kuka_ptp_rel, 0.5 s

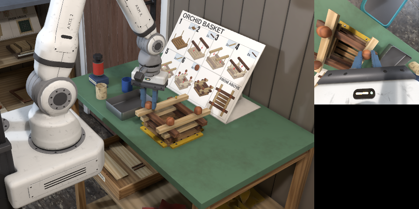R joints 2 12 140 0 28 141, 384 -12 93, 0 0 -100, -60 80 0, 25. Torso joints 493. Base. Camera -320 -975 828, 52 68 -53, 81 -59 3

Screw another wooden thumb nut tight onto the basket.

PTP_REL {A1 0.03, A2 -0.03, A3 0.03, A4 0.11, A5 -0.06, A6 19.86}
GRIP(39.9)
